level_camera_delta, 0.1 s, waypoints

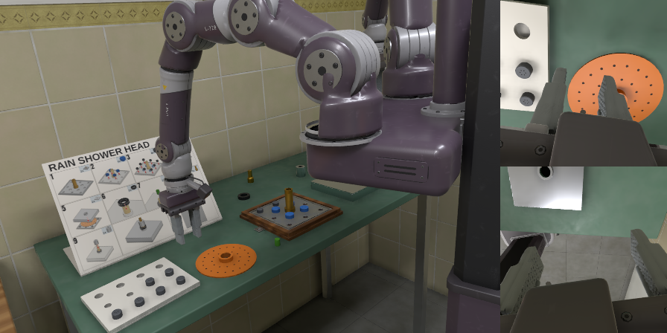R 386 194 1276, -1 100 0, 61 0 79, 94. L -195 434 853, 1 100 0, 79 -1 62, 36. Base. Camera 510, -3 31 95, 100 10 0

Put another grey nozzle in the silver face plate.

R501500500500500499500 L448500435500501500500 B500501500
